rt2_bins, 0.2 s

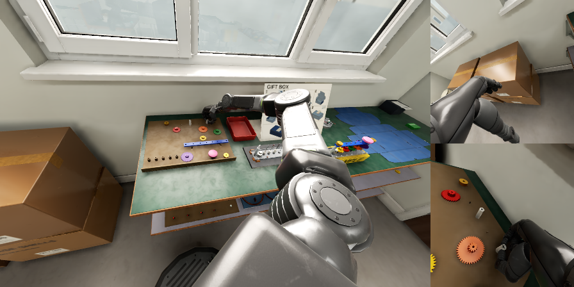R 590 -548 17, 8 6 -99, 100 0 8, 0, tips 18 35 105, 19 57 107, 7 44 69, -10 40 61, -21 39 56. L 452 241 248, 0 0 -100, -100 0 0, 96, tips 15 12 123, 21 -106 124, 4 -106 125, -13 -107 122, -28 -104 102. Base. Head -46 41. Camera 123 -61 558, 42 -54 -73, -71 -70 10

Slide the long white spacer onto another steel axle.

0 128 128 135 128 128 128 255 128 128 128 128 127 128 128 128 127 128 128 126 128 128 127 128 128 128 128 128 128 0 128 128 128 128 128 128 128 128 128 128 128 128 128 128 128 128 128 128 128 128
